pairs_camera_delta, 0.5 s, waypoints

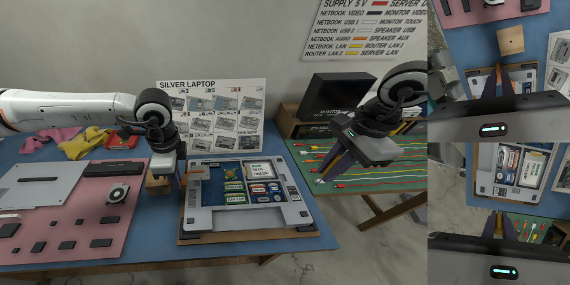R 315 88 437, 0 71 71, -6 -71 71, 17. L -113 121 473, -1 71 70, -7 -70 71, 13. Base. Head 0 45. Camera 1335, 0 -71 -71

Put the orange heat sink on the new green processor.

R: position x=+0 y=+0 z=+0 rotation rx=+0.0 ry=+0.2 rz=-0.2 grip=-17 | L: position x=+99 y=-15 z=+23 rotation rx=+0.6 ry=+0.4 rz=-0.5 grip=-13 | base forward=+0 left=+0 turn_left=+0.0
